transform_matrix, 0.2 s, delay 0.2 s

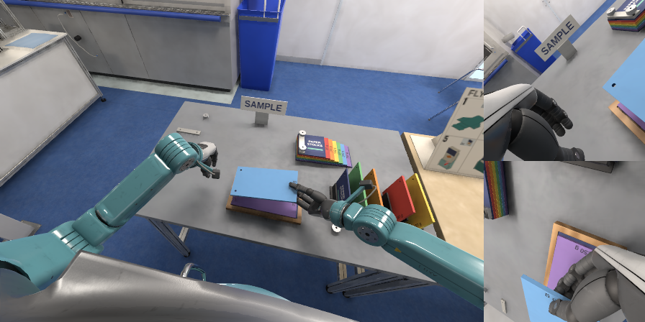R 431 -68 113, 47 88 5, 8 2 -100, 1, tips 16 37 123, 21 52 123, 5 52 124. L 447 196 110, 0 0 -100, -100 1 0, 29, tips 15 -25 125, 21 -69 125, 4 -69 126. Base. Camera 105 16 636, 60 13 -79, 21 -98 0
right matrix: 0.879 0.083 0.470 0.431 -0.473 0.015 0.881 -0.068 0.066 -0.996 0.053 0.113; gripper: 0.001; thumb: 0.016 0.037 0.123; index: 0.021 0.052 0.123; middle: 0.005 0.052 0.124
left matrix: -0.008 -1.000 -0.002 0.447 -1.000 0.008 0.001 0.196 -0.001 0.002 -1.000 0.110; gripper: 0.029; thumb: 0.015 -0.025 0.125; index: 0.021 -0.069 0.125; middle: 0.004 -0.069 0.126
base: 0.000 0.000 0.000

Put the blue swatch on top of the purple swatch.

right matrix: 0.874 0.089 0.478 0.432 -0.481 0.024 0.876 -0.068 0.066 -0.996 0.064 0.100; gripper: 0.000; thumb: 0.018 0.060 0.113; index: 0.020 0.042 0.118; middle: 0.005 0.042 0.120
left thumb: 0.015 -0.024 0.124
